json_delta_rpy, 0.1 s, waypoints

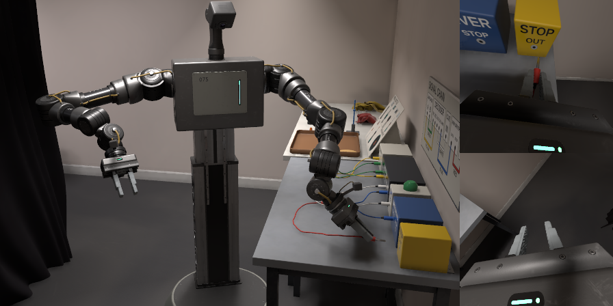R 512 -356 1022, 69 25 -68, 34 -94 1, 34. L 710 364 896, 41 63 -66, 84 -54 0, 12. Base. Camera 1841 -249 1551, -94 16 -30, 17 99 -2

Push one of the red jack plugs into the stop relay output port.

{"right": {"position": {"x": -0.3, "y": 0.1, "z": 0.2}, "rotation": {"roll": 0.0, "pitch": 0.0, "yaw": -0.1}}, "left": {"position": {"x": 6.5, "y": 18.9, "z": -14.8}, "rotation": {"roll": -0.1, "pitch": 0.0, "yaw": 8.7}, "grip": 0.00}}
